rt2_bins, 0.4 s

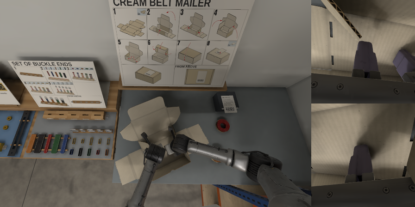R 251 -101 16, -5 23 -97, 26 -94 -23, 0. L 251 -6 53, 11 3 -99, 27 -96 0, 0. Base. Head -8 69. Camera 215 -8 887, 36 -5 -93, -14 -99 0

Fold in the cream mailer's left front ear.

0 128 128 128 128 128 128 255 78 140 169 123 147 128 255 128 128 128 128 128
